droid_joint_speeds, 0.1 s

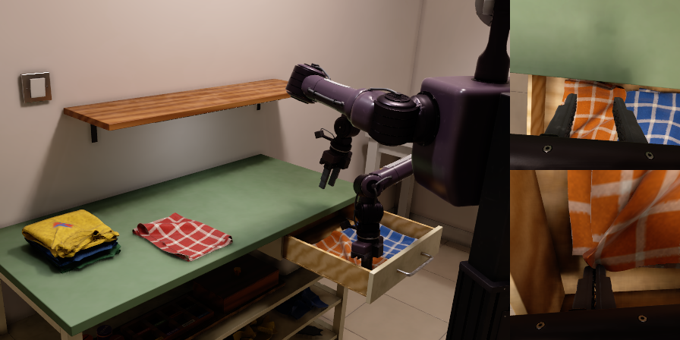R joints 62 -15 -114 67 -67 -13 142, 283 123 684, -10 -3 -99, 54 -84 -4, 2. L joints 99 25 -114 87 -75 -4 5, 544 164 891, 15 18 -97, 54 -84 -7, 43. Torso joints 728. Base. Camera -951 828 1492, 91 -25 -33, -25 -97 4

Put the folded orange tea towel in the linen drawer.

[0.18, -0.07, -0.13, 0.09, -0.03, 0.25, 0.20, 1.00, 0.04, 0.01, 0.02, 0.02, -0.03, 0.03, 0.00, 0.61, -0.021, 0.000, 0.000, 0.00]
